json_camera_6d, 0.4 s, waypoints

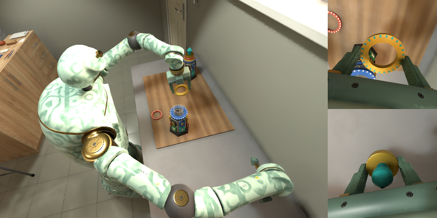R 350 343 608, 10 63 77, 98 -21 4, 58. L 94 -109 809, 23 59 77, 97 -22 -12, 81. Base. Camera 787, -11 -62 -78
{"right": {"position": [0.350, 0.343, 0.608], "rotation": [-0.183, -0.751, 0.635, 0.978, -0.206, 0.038], "gripper": 0.058}, "left": {"position": [0.094, -0.109, 0.809], "rotation": [-0.100, -0.777, 0.622, 0.968, -0.220, -0.119], "gripper": 0.081}, "base": [0.000, 0.000, 0.000]}

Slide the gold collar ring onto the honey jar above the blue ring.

{"right": {"position": [0.351, 0.343, 0.608], "rotation": [-0.183, -0.752, 0.633, 0.978, -0.206, 0.038], "gripper": 0.048}, "left": {"position": [0.061, -0.052, 0.723], "rotation": [-0.101, -0.776, 0.623, 0.954, -0.254, -0.162], "gripper": 0.071}, "base": [0.000, 0.000, 0.000]}
